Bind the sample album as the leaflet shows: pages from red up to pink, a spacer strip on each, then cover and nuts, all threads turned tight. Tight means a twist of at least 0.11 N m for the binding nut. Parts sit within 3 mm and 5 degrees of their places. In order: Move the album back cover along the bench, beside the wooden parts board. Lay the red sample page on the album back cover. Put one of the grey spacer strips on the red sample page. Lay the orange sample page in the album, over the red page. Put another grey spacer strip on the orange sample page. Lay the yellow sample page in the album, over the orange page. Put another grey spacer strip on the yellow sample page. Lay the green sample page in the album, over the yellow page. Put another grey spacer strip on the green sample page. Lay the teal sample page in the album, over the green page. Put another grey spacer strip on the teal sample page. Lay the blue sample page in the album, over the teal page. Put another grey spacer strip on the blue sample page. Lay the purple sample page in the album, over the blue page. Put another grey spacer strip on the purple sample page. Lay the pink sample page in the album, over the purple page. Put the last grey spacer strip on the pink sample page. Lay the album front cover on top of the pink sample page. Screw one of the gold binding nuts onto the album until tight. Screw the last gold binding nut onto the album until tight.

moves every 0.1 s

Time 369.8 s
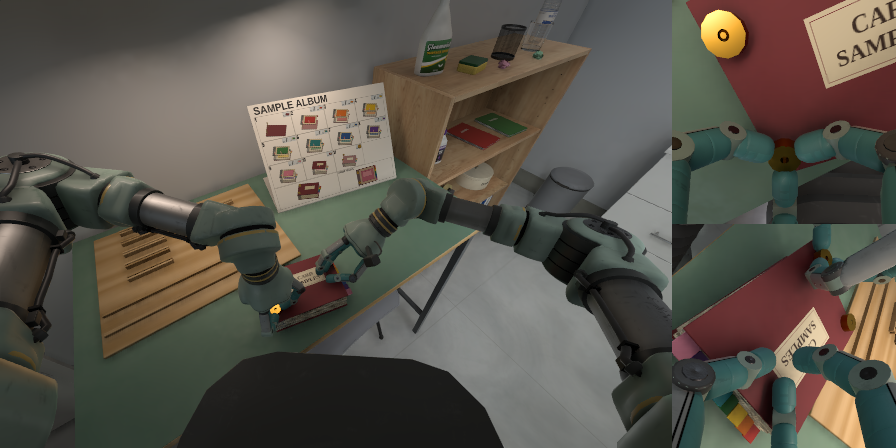C546 R493628333429564471438461568016t500485646i514508647m486508647e593583311 L468632312500600500591500540017t500517631i514492632m486493632e400560319

L500498499500567500500
L501498499500567500500
L501498499500568500500e508475503
L500498499500568500500
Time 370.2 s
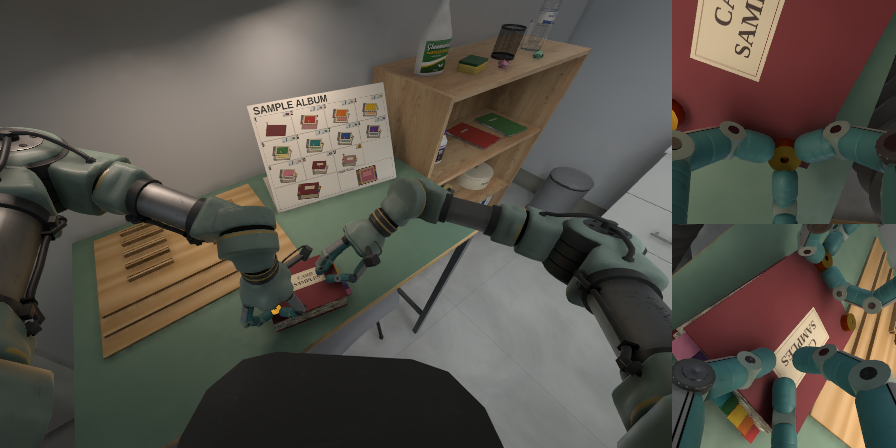C546 R493627333429564471438461568016t500485646i514508647m486508647e593583311 L468632312500600500596500471017t500517631i514492632m486493632e401553320

L500498499500568500500
Rm500499500 L500498499500567500500
L500498499500567500500
L500498499500568500500
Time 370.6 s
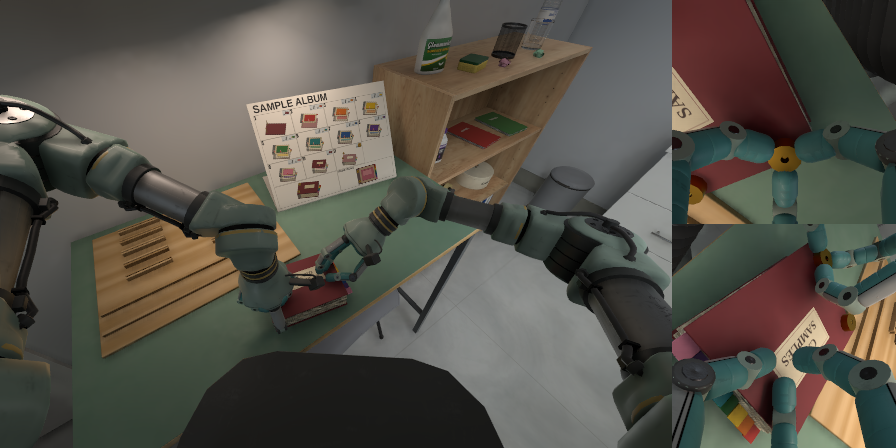C547 R494622326429564470437461568015t500485646i514508647m486508647e594578304 L469626305500600500535500406017t500517631i514492632m486493632e405539313

Rt500490504m499499500 L500498499500568500500e511476502
L500498499500568500500t500497498i495504496m506502496
L500498499500567500500t500499500i498501499m502501499
L500499499500564500500t500501500i501500500m499500500
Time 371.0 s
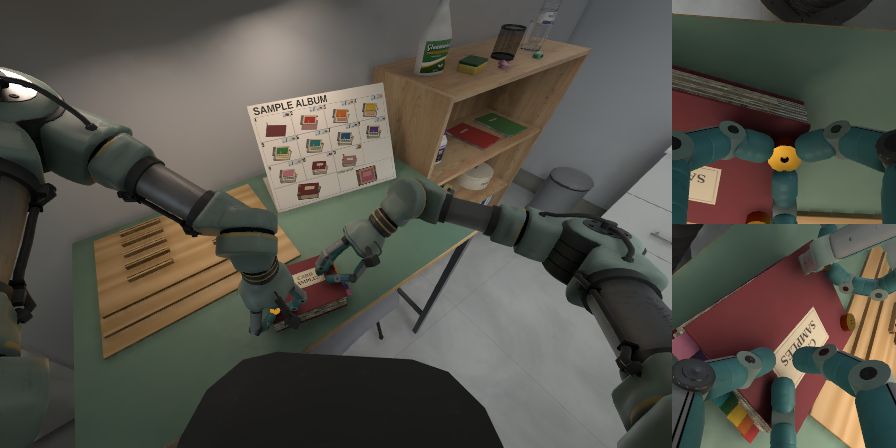C546 R493628333429564471438461568016t500484646i514508647m486507646e593583310 L468632312500600500454500411018t500517632i514492632m485492632e409537321

Rm500501500 L500498499500545500500t500502500i502499500m498499500
Lt500503500i503499500m497498500
L500499499500506500500t500504500i504498500m497497500
Lt500504500i504498500m496497500
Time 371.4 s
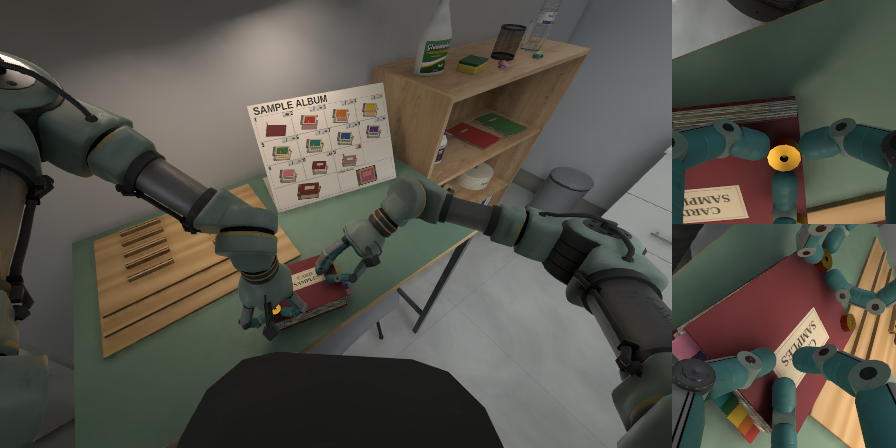C546 R493628333429564471438461568016t500485646i514508647m486508646e593583311 L468632313500600500430500429025t500521632i518490632m482490632e411533322

hold
L500499499500499500500
L500499499500493500500
L500499499500483500500t500501501
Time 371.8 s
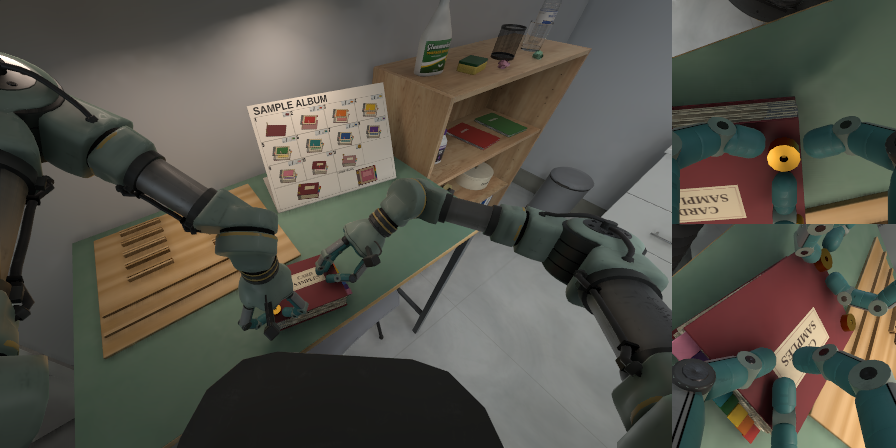C546 R493628333429564471438461568016t500485646i514508647m486508646e593583311 L468632312500600500431500427030t500523632i520489632m480489632e411533322

L500499499500465500500
L500499499500449500500
L500499499500438500500
L500499499500435500500
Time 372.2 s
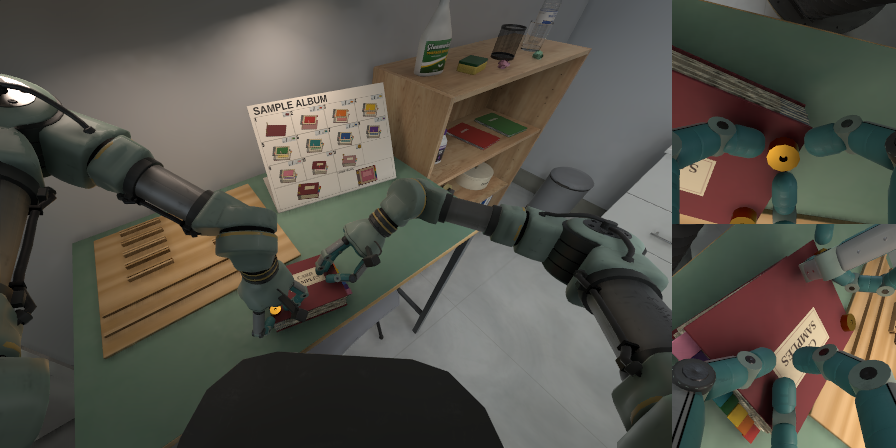C546 R493628333429564471438461568016t500485646i514508647m486508646e593583311 L468632312500600499478499403031t500524633i520489632m480489632e407538321

L500499499500434500500
L500499499500434500500
Rt500490503 L500499500500434500500
L500499500500434500500e493520498
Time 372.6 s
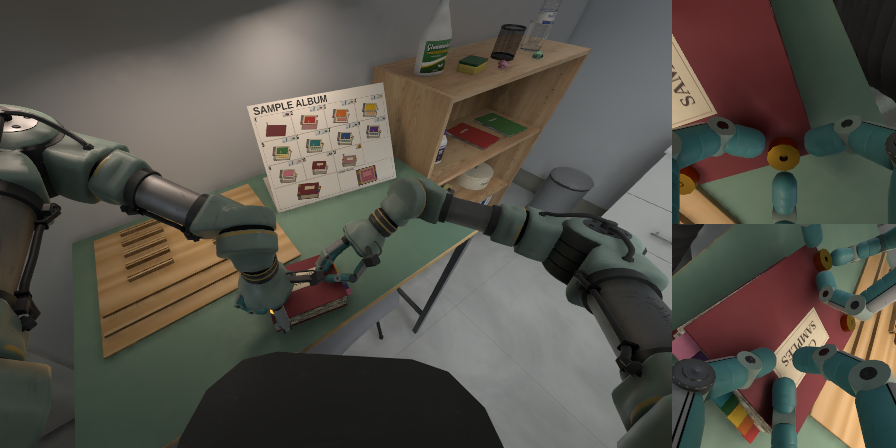C546 R493628333429564471438461568016t500485646i514508647m486508646e593583311 L468632313500600499563499422031t500524633i520489632m480489632e403546321

L500500499500433500500
L501500499500433500500
L501499499500434500500
L500499499500434500500
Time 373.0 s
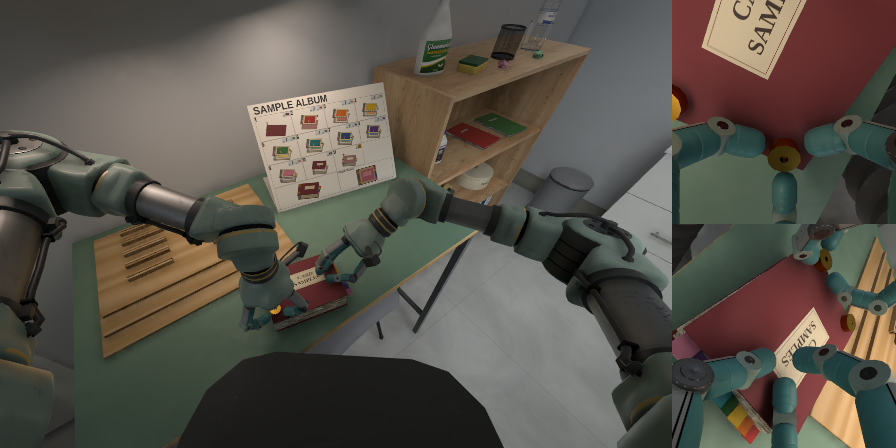C546 R493627333429564471438461568016t500485645i514508647m486508646e593583311 L468632313501600499598499482031t500524633i520489632m480489632e401553320

Rt500490504 L500499499500434501500
L500499499500434501500
Rm499499501 L500499500500434501500
Rm499500500 L500499499500434500500
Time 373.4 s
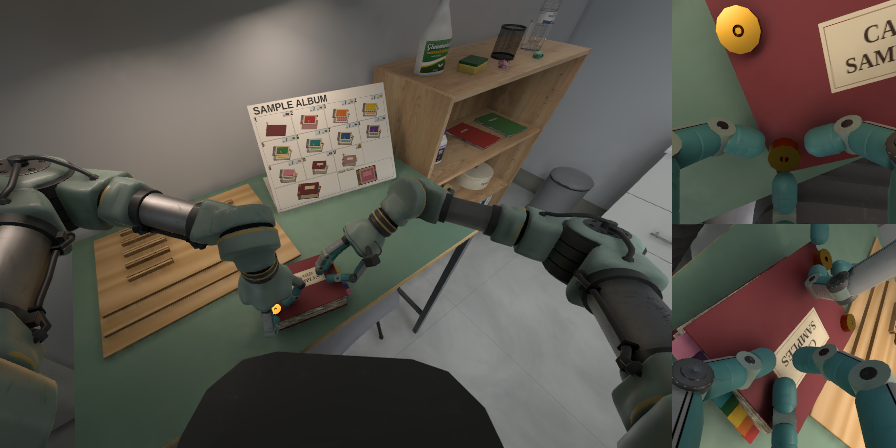C546 R493627333429564471438461568016t500485646i514508647m486508647e593583311 L468632313500600500575500566031t500524633i520489632m480489632e399561319

L500499499500434500500
L501499499500434500500
L501499499500434500500
Rt500490505 L501500499500434500500
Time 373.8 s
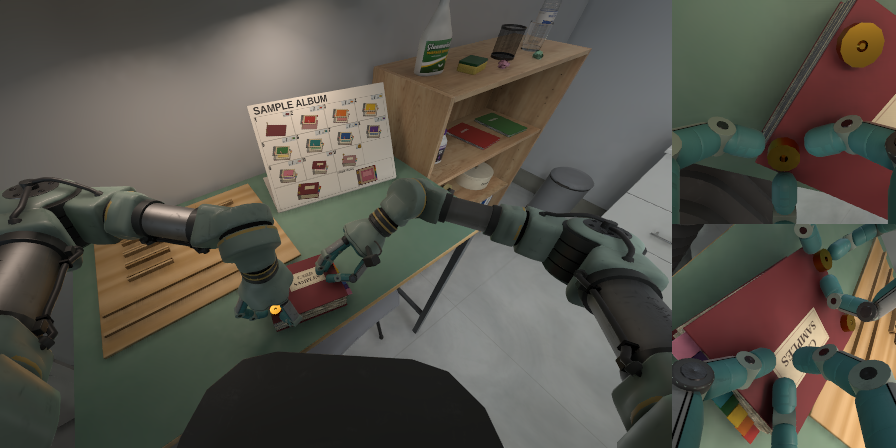C546 R493627333429564471438461568016t500485646i514508647m486508646e593583311 L468631313501600500514500599031t500524633i520489632m480489632e398569318

L500500499500434500500
L500499499500434501500
Rt500490504 L500499499500434501500
L500499499500434500500t500495500i497502501m503501501
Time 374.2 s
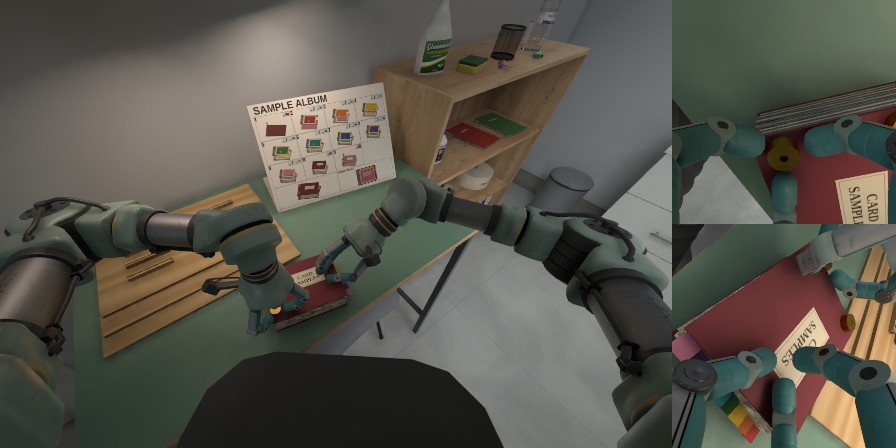C546 R493627333429564471438461568016t500485647i514508647m486508646e593583311 L468632312500600500431500572031t500524633i520489632m480489632e398578316

L500500499500434500500t500494500i496502501m504502501
L500499499500437500500i496502500m504502500
L500499499500456500500t500496500i495503500m505503500
L500499500500477500500t500497500m504502500
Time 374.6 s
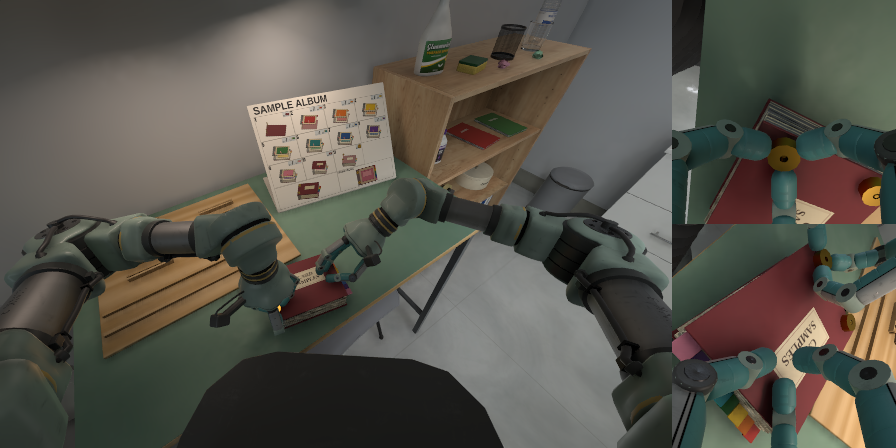C546 R493627333429564471438461568016t500485647i514508647m486508646e593583311 L468632313500600500401500517021t500518633i516491633m484491633e399585314

Rt500489503 Lt500500499i498501499m502501499
Lt500498497i495503496m505503496
Lt500496496i492504493m508505494
L500499499500505500500t500495496i491505493m508505494
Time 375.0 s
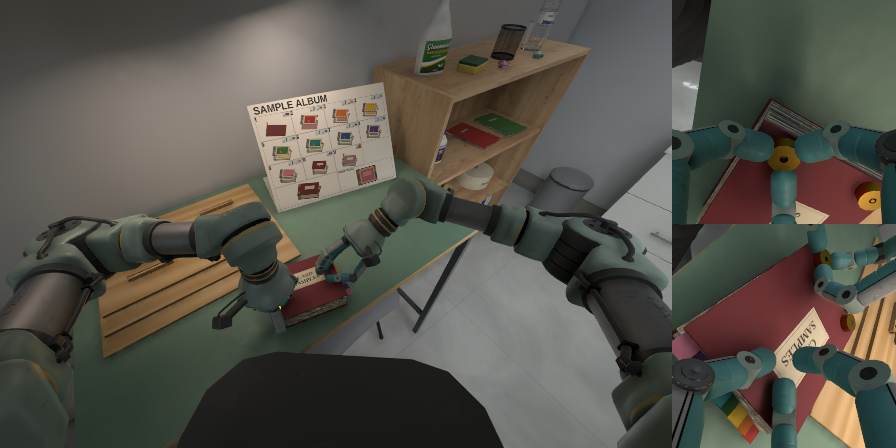C546 R493627333429564471438461568016t500485646i514508647m486508646e593583311 L468632313500600500401500511017t500517631i514492632m486492632e399586314

Rm500500501 L500499499500524500500t500496498
L500498499500545500500i492504495
L500498499500561500500
L500498499500567500500
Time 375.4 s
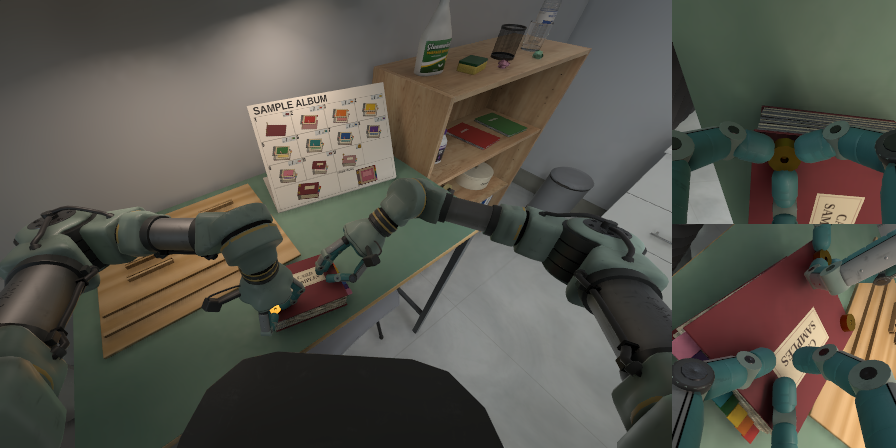C546 R493627333429564471438461568016t500485646i514508647m486508647e593583311 L468632312500600500420500560017t500517631i514492632m486492632e399581315

Rm500499500 L500498500500568500500
L500498500500568500500
Rt500490504 L500498500500568500500
L500498499500568499500
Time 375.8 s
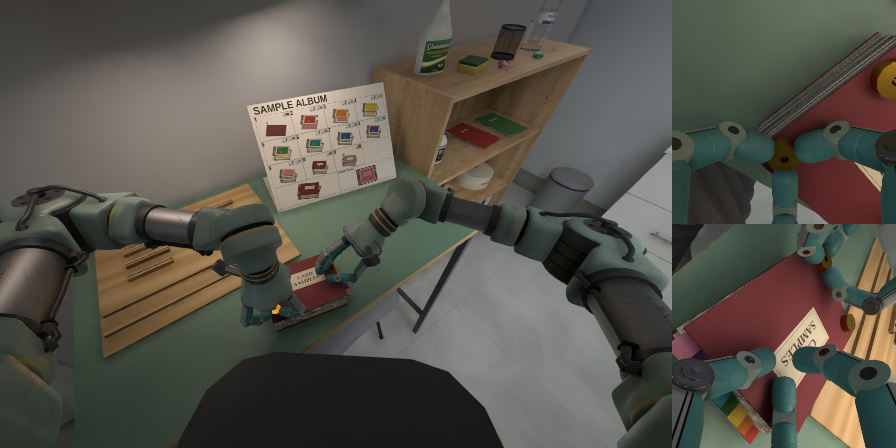C546 R493627333429564471438461568015t500485646i514508647m487508647e593583311 L468632313500600500490500600017t500517631i514492632m486492632e398573317

Rm499500500 L500498499500568499500
L500498499500568499500e502473504
L500498499500568500500
L501498499500568500500
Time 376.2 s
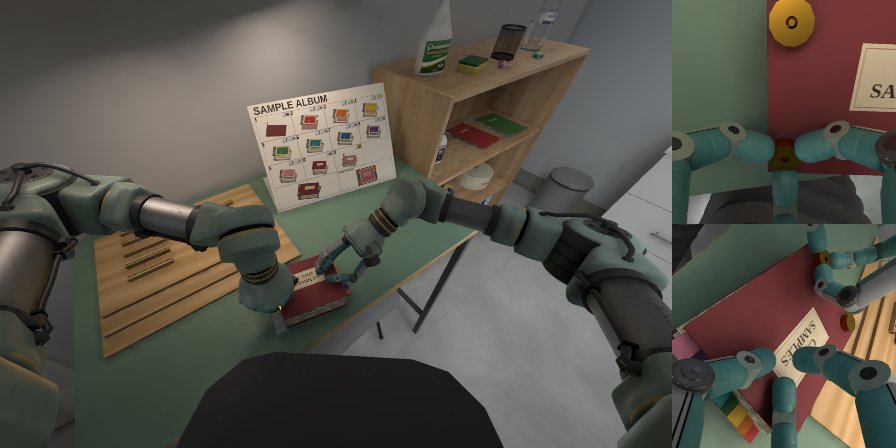C546 R493628333429564471438461568016t500485646i514508647m486508647e593583311 L468632312500600500567500575017t500517632i514492632m486493632e399564319

L501498499500568500500
L500498499500568500500
L500498499501568500500i493505495
L500498499500567500500
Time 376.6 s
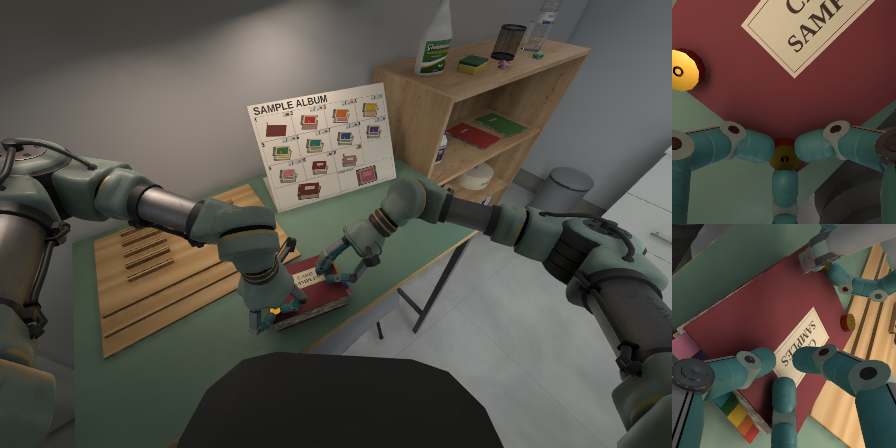C546 R493628333429564471438461568016t500485646i514508647m486508647e593583311 L468632312500600500599500512017t500517632i514492632m486493632e401556320

L501498499500568500500
L501498499500568500500
L500498499500568499500
L500498499500568499500
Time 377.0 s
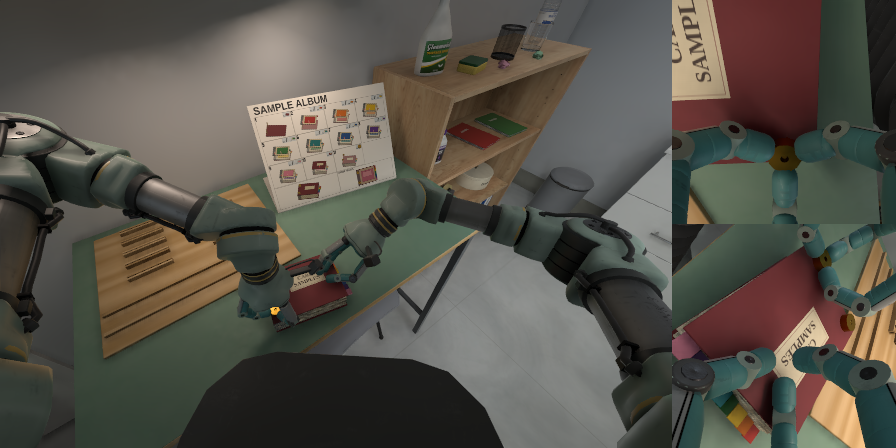C546 R493628333429564471438461568016t500485646i514508647m486508647e593583311 L468632312500600500576500435017t500517632i514492632m486492632e403548321

L500498499500568500500
L500498499500568500500
L500498499500568500500e513475501
Rm499500500 L500498499500568500500t500497498i495504496m506502496
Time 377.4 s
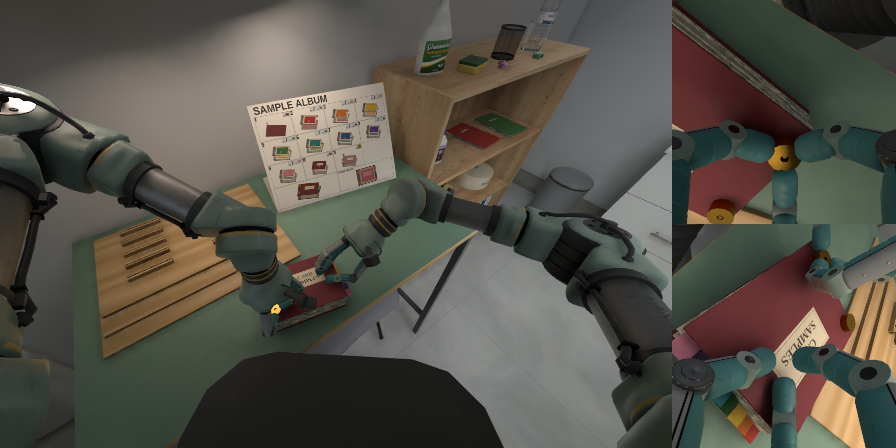C546 R493628333429564471438461568016t500485646i514508647m486508647e593583311 L468632312500600499493499400017t500517632i514492632m486492632e406541321

L500498499501568500500t500499499i498501499m502501499
Rt500490505 L500498499501564500500t500501500i501500500m499500500
R501504499 L500498499500545500500t500502500i502499500m498499500
L500499499t500503500i503499500m497498500
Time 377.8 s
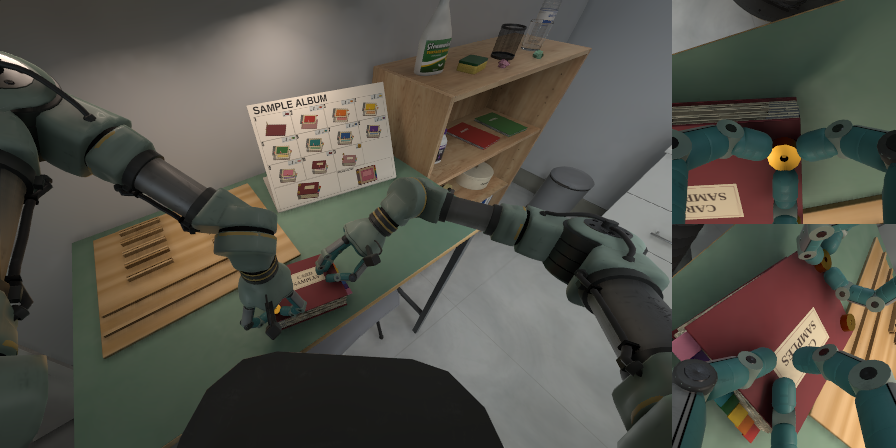C546 R493627333429564471438461568016t500485647i514508647m486508647e593583311 L468631312500600500432500427021t500519632i516491632m484492632e410533321

L500499499500506500500t500505500i503498499m497498499
Li504497500m496497500
Rt500489503
L500499500500498500500t500501501m498498501
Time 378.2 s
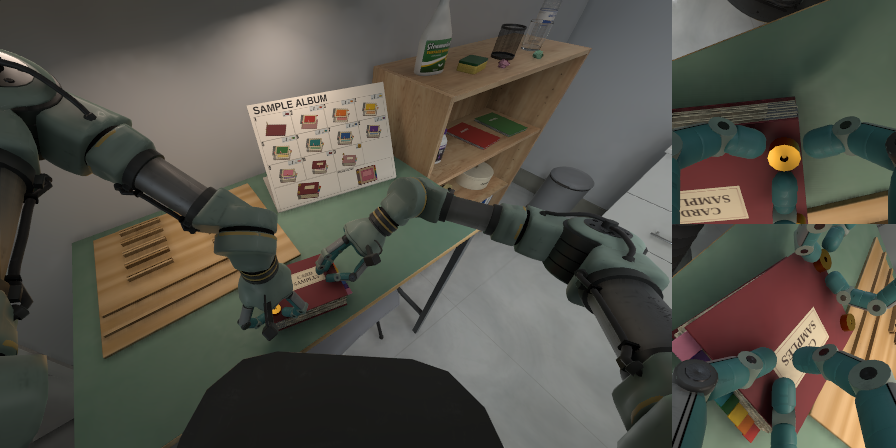C546 R493627333429564471438461568016t500485647i514508647m486508647e593583311 L468631312500600500430500429030t500523632i520489632m480489632e411532321

L500499500500493500500
L500499499500483500500
L500500499500466500500
Rm501500500 L500499499500449500500
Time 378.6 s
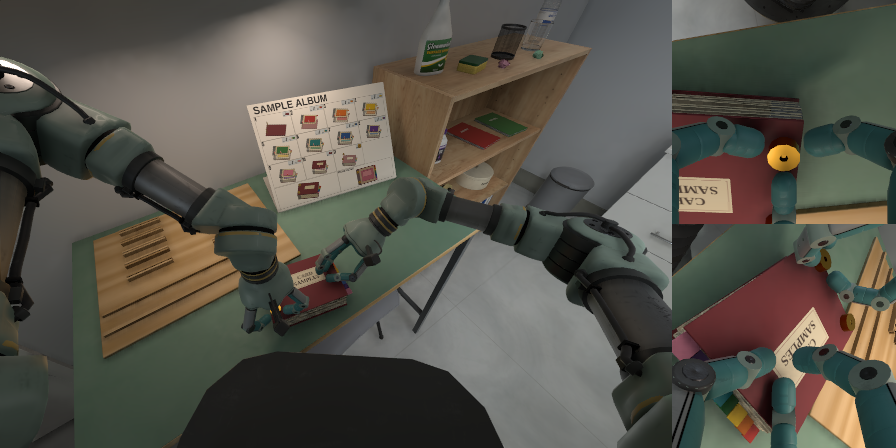C546 R493627333429564471438461568016t500485646i514508647m486508646e593583311 L468631313500600500451500413031t500523633i520488632m480488632e410534321

L500499499500438500500
L500499499500434500500
Rm499500500 L500500499500434500500
Rm499500500 L500499499500434500500
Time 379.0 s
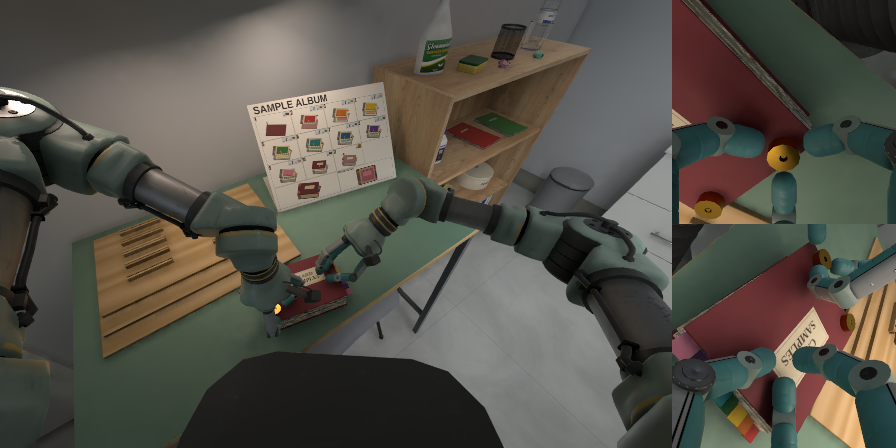C546 R493627333429564471438461568015t500485646i514508647m487508646e593583311 L468631312500600500518500402031t500523633i520488632m480488632e406542321

L500499500500434500500
L500499499500434500500
L500499499500434500500e492520498
Rt500490503 L500499499500434500500
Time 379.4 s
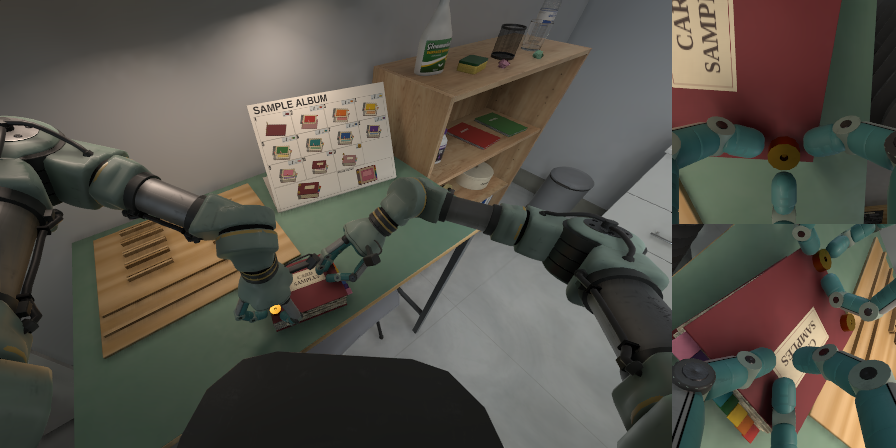C546 R493627333429564471438461568016t500485646i514508647m486508646e593583311 L468631312500600500588500453031t500523633i520488632m480488632e402549321

L500499499500434500500
L500499500500434500500
L501499499500434500500
Rt500490504 L501499499500434500500
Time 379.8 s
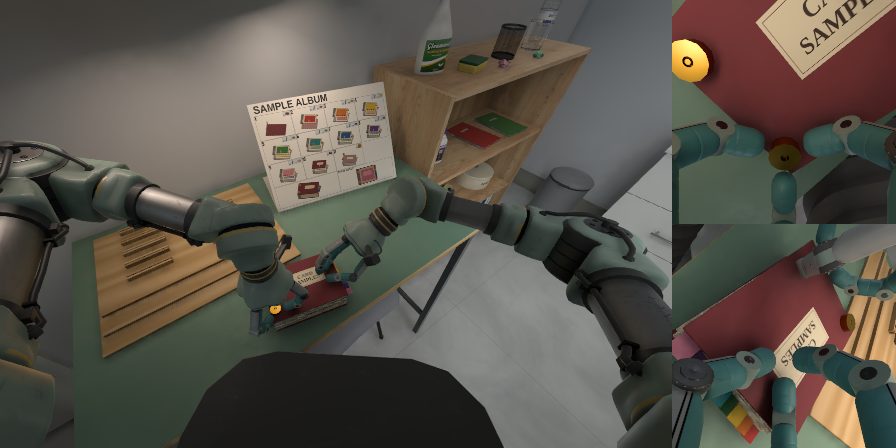C546 R493627333429564471438461568016t500484646i514508647m486508646e593583311 L468631313500600500595500531031t500523633i520488632m480488632e400557320

L500500499500433500500
L500500499500433500500
Rm500500501 L500500499500434500500
L501499499500434500500
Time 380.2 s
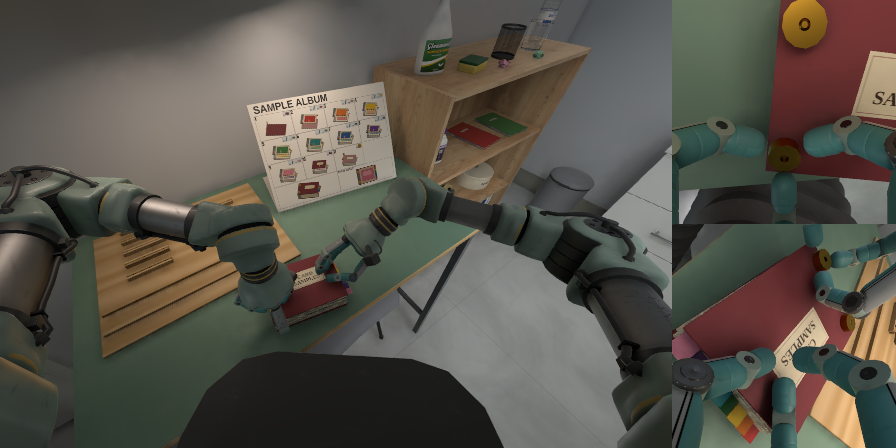C546 R493627333429564471438461568016t500484646i514508647m486508646e593583311 L468631313501600500552500586031t500523633i520488632m480488632e398565318

L500499499499434501500
L501499499499434501500
Rt500491504m499500500 L500499500500434500500
L501499499500434500500
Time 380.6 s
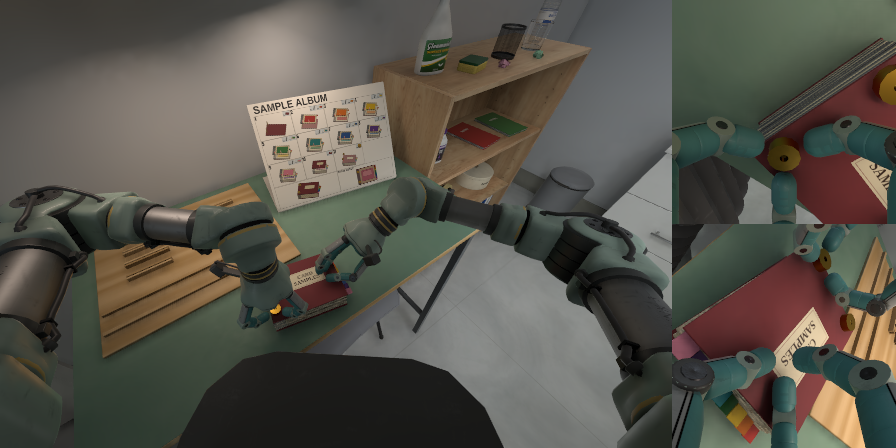C546 R493627333429564471438461568016t500485646i514508647m487508647e593583311 L468631313501600500465500594031t500523633i520488632m480488632e398573317

L500499499500434500500
L501499499500434500500t500495499i497502500m503502500
L500500499500434501500t500494499i496502500m504502500
Rm499500500 L500500499500438500500t500495500m504502500
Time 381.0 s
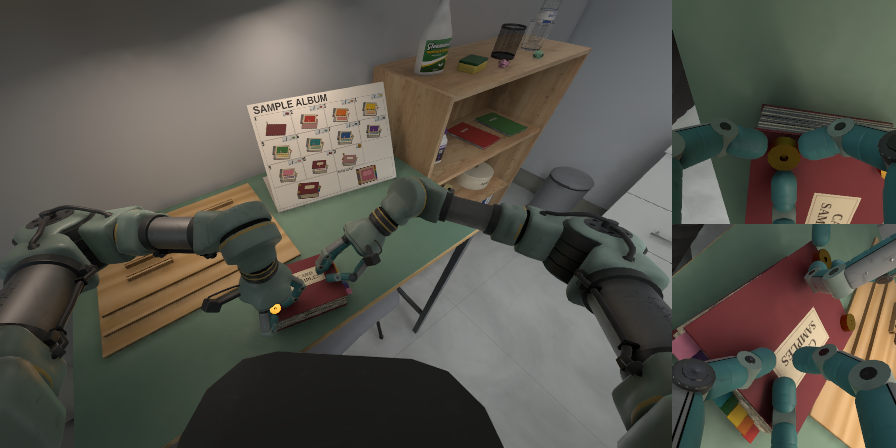C546 R493627333429564471438461568016t500485646i514508647m486508647e593583311 L468631313500600500413500548025t500520632i518490632m482489633e399581315

L500499499500456500500t500497500i496502500m504502500
L500499500500478500500t500497500i496502500m504503500
Lt500500499i498501499m502501499
Rm499500500 Lt500498498i496502497m504503497
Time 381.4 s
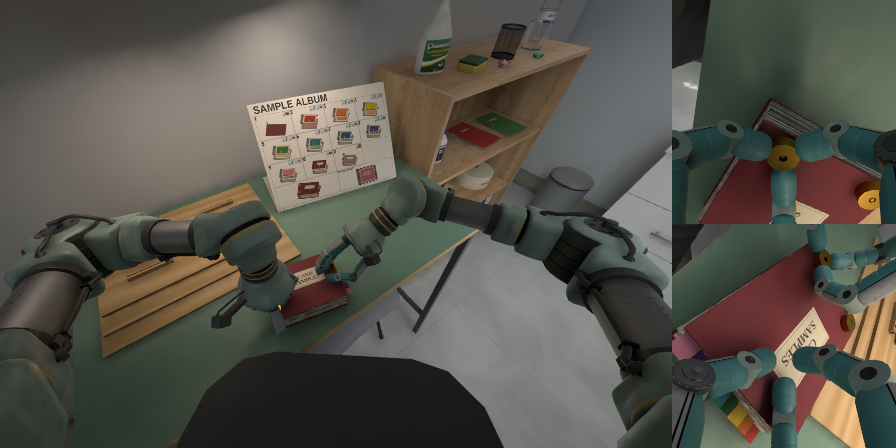C546 R493627333429564471438461568016t500485646i514508647m486508647e593583311 L468631313500600500401500512019t500517632i515491632m485491632e399585314

Lt500497497i494504495m506504495
L500499499500504500500t500496497i493504495m507504495
Rt500490504 L500499499500523500500t500495498i493504496m508504496
L500498499500545500500
L500498499500561500500t500495498
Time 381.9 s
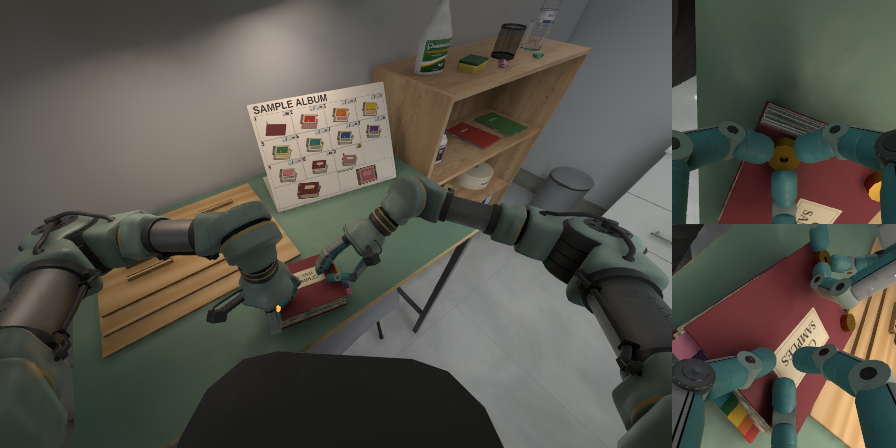C546 R493627333429564471438461568016t500485646i514508647m486508646e593583311 L468631313500600500406500534017t500516631i514492631m486492632e399583315

L500499499500567500500i493505496m508504495
L500499499500568500500
L500499499500568500500
L500499499500568500500
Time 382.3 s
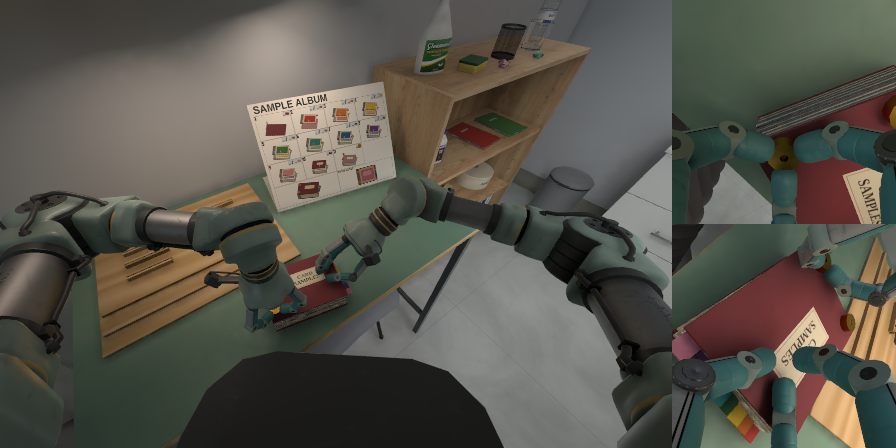C546 R493627333429564471438461568016t500485646i514508647m486508646e593583311 L468631313500600500451500587016t500516632i514492631m486492632e398574317

L500499499500568499500
L500499499500568499500e501473504
L500499499500568499500
L500499499500568500500
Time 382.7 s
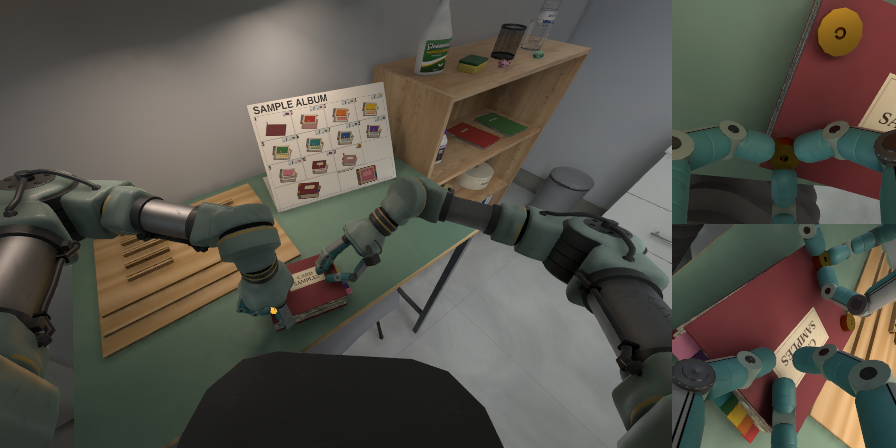C546 R493627333429564471438461568016t500485646i514508647m486508646e593583311 L468631312500600500541500591016t500516632i514492631m486492632e399565318

L500499499500568500500
L500499499500568500500
Rm501500500 L500499499500568500500
Rm501500500 L500499499500568500500
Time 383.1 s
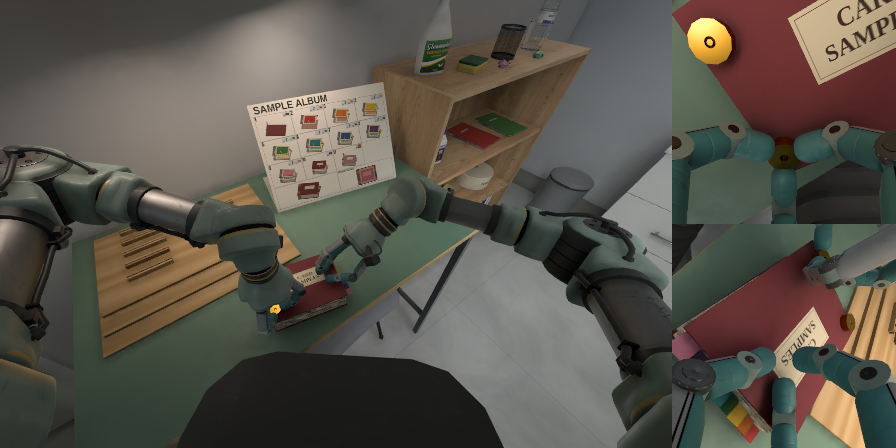C546 R493627333429564471438461568016t500485646i514508647m486508646e593583311 L468632312500600500595500532016t500516632i514492632m486492632e400557320

Rm500499500 L500499499500568499500
Rm499500500 L500499499500568499500
Rm499500500 L500499500500568499500
L500499499501568500500
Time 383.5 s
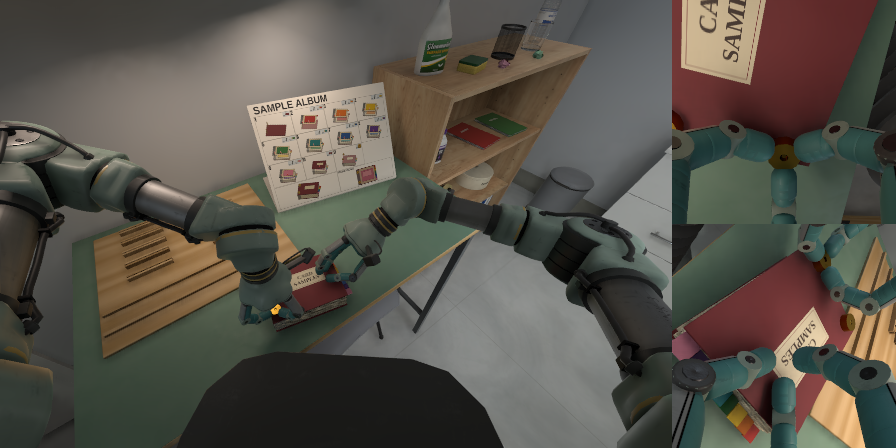C546 R493627333429564471438461568016t500485646i514508647m486508646e593583311 L468632312500600500587499452016t500516632i514492632m486492632e402550321

L500499499501567500500
L500499499500568500500e511476502
L500499499500568500500
L500499499500568500500
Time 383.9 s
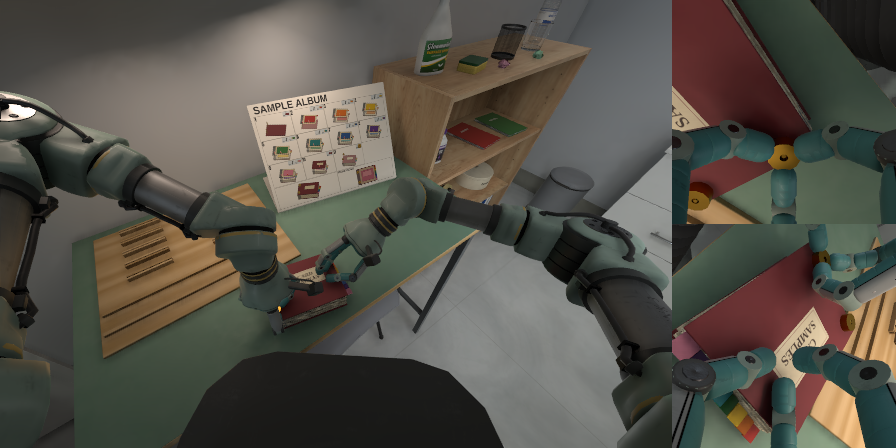C546 R493627333429564471438461568016t500485646i514508647m486508646e593583311 L468632312500600500534500406016t500516632i514492632m486492632e405542321

L500499499500568500500t500496498i494503497m505504497
L500499499500568500500t500499499i498501499m502501499
L500499499500564500500t500501500i501500500m499500500
L500499499500545500500t500502500i502499500m499499500
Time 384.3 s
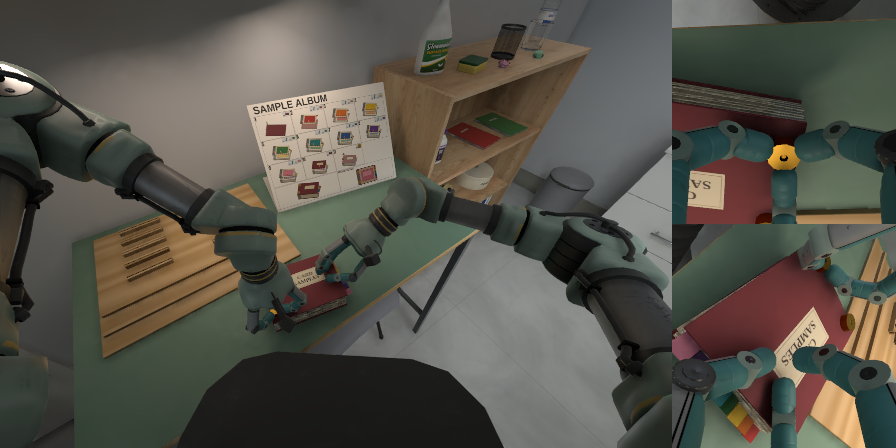C546 R493627333429564471438461568016t500485646i514508647m486508646e593583311 L468631312500600500445500416018t500517632i515492632m485492632e409534321

Lt500503500i503499500m498498500
Lt500505500i504498500m497498500
Lt500505500i504498500m496497499
Lm496498500
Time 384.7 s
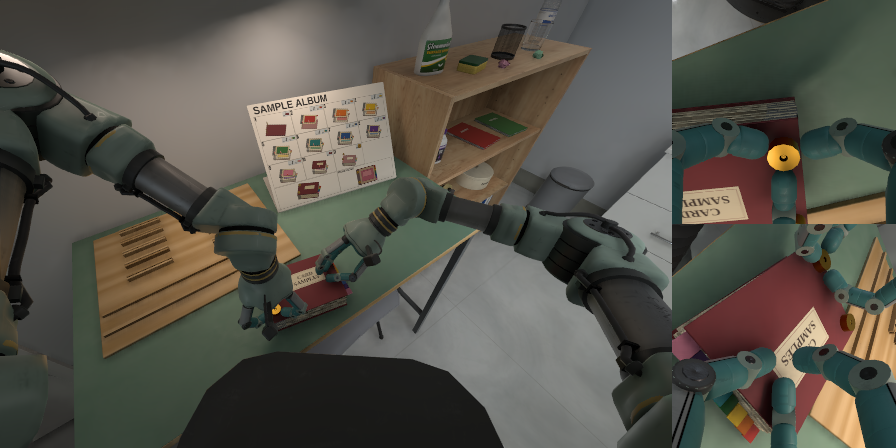C546 R493627333429564471438461568016t500485646i514508647m486508646e593583311 L468631312500600499430500429025t500521632i518490632m483490632e411533321

Rt500490503 L500499500500499500500
L500499499500493500500
L500499499500483500500
L500499499500465500500i500499500
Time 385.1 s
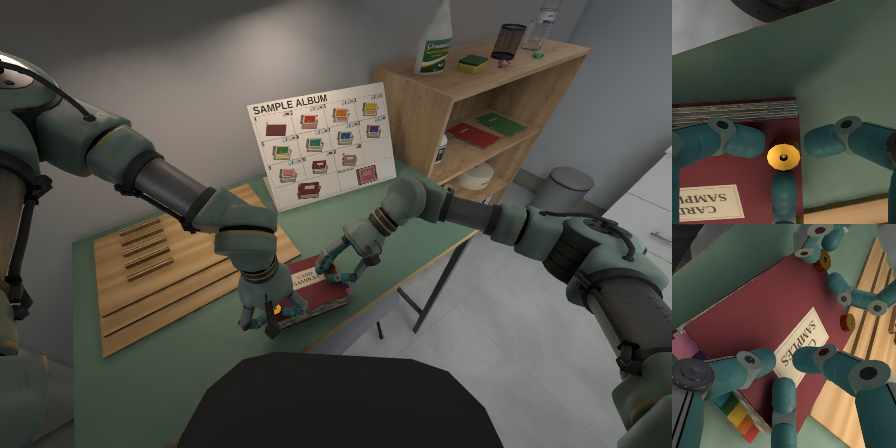C546 R493627333429564471438461568016t500485646i514508647m486508646e593583311 L468631313500600499433500426030t500523632i520489632m480488632e410533321

Rm500500501 L500499500500449500500
Rt500491504 L500499500500439500500
L500499499500435500500
L500499499500434500500
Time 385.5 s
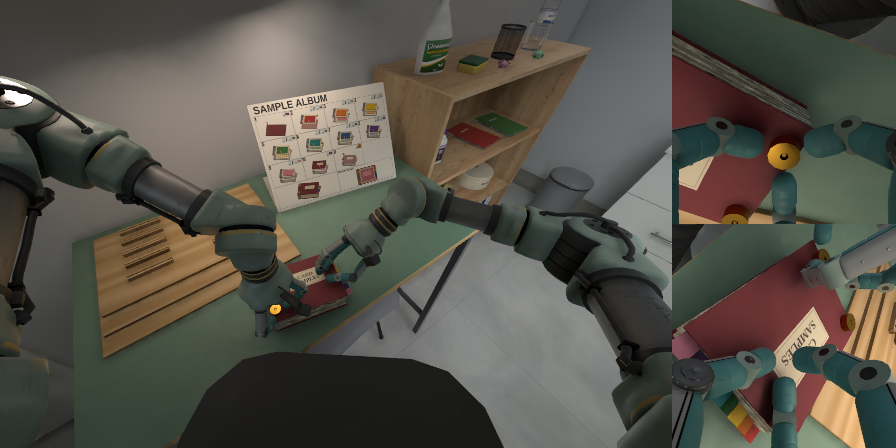C546 R493627333429564471438461568016t500485646i514508647m487508647e593583311 L468631313500600499497499400031t500524632i520488632m479488632e406540321

L500499499500433500500e492520499
Rm499500500 L501499499500434500500
L501499499500434500500
L500500499500434500500
